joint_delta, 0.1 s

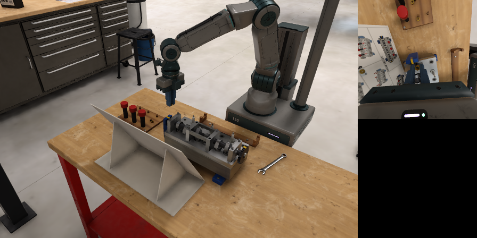R joints -9 24 -46 100 19 64 -126, 493 -216 205, 0 -1 -100, -99 11 0, 12. Torso joints 503. Base. Camera 1190 402 783, -63 -52 -58, -64 77 0

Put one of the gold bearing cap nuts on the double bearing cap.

R450475526496471512513488 B500500500
